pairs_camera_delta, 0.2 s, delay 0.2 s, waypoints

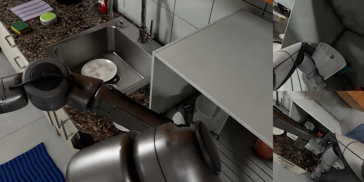R 52 172 472, -1 69 73, 80 -44 42, 104, tips 9 -10 133, 25 112 135, 7 113 135, -11 113 131. L 216 90 826, 86 4 51, 35 68 -64, 104, tips 9 10 133, 25 -112 135, 6 -113 135, -11 -113 131. Camera 842, 0 -69 -73

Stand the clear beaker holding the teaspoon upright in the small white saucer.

R: position x=+0 y=+0 z=+0 rotation rx=+0.0 ry=+0.1 rz=+0.0 | L: position x=+1 y=+1 z=+1 rotation rx=+0.4 ry=+0.0 rz=+0.6 grip=-12 thumb thumb_x=+1 thumb_y=-7 thumb_z=+1 index index_x=+0 index_y=+7 index_z=+1 middle middle_x=+0 middle_y=+9 middle_z=+0 ring ring_x=+0 ring_y=+9 ring_z=+0
